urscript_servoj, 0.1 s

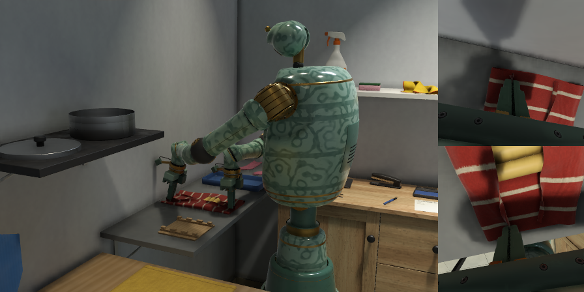R joints 42 8 -82 99 79 -119 125, 286 28 26, 1 -1 -100, 0 -100 1, 2. L joints 56 4 -69 55 63 -85 75, 561 43 26, 26 0 -96, 0 -100 0, 2. Torso joints 420. Base. Camera -453 1641 652, 43 -88 -21, -90 -44 0
servoj([0.7316, 0.1356, -1.4366, 1.7347, 1.3756, -2.0846, 2.1887]) # right
rq_move(251) # right
servoj([0.9814, 0.0684, -1.2096, 0.9661, 1.0927, -1.4795, 1.3004]) # left
rq_move(251) # left
set_torso([0.420])
set_base([0.000, 0.000, 0.0000])

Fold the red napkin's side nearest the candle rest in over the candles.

servoj([0.7272, 0.1393, -1.4361, 1.7321, 1.3659, -2.0766, 2.1804]) # right
rq_move(255) # right
servoj([0.9782, 0.0674, -1.2112, 0.9618, 1.0877, -1.4703, 1.2967]) # left
rq_move(255) # left
set_base([0.000, 0.000, -0.0001])
